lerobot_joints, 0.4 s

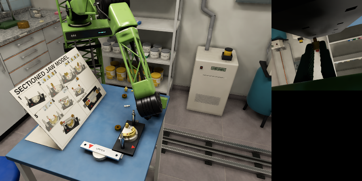R joints -9 73 68 39 89 27, 879 278 897, -69 53 -50, -61 -79 0, 14. Torso joints 816. Base. Camera 1601 -105 1513, -77 28 -57, 34 94 -1
{"j1.pos": -8.7, "j2.pos": 73.3, "j3.pos": 68.3, "j4.pos": 38.8, "j5.pos": 88.8, "j6.pos": 27.0, "grip.pos": 13, "t1.pos": 815.6, "forward.pos": 0.0, "left.pos": 0.0, "turn_left.pos": 0.0}

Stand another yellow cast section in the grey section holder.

{"j1.pos": -9.1, "j2.pos": 74.2, "j3.pos": 67.0, "j4.pos": 37.2, "j5.pos": 89.6, "j6.pos": 25.8, "grip.pos": 0, "t1.pos": 815.7, "forward.pos": 0.0, "left.pos": 0.0, "turn_left.pos": 0.0}
